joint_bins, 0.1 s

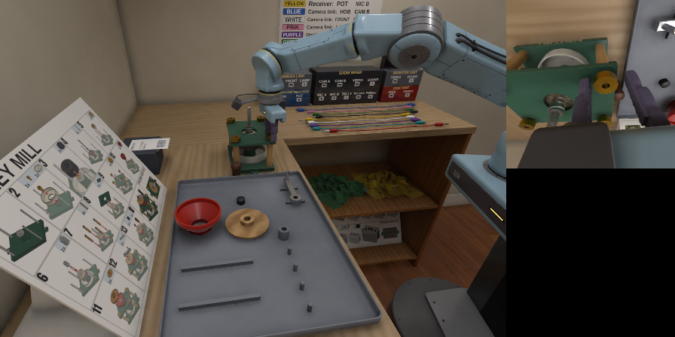R joints -9 64 -39 55 12 85 109, 735 -74 119, 0 0 -100, -37 93 0, 39. Torso joints 581. Camera 710 713 451, 8 -86 -50, -100 -9 0

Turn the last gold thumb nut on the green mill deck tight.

132 127 138 125 119 127 91 140 128
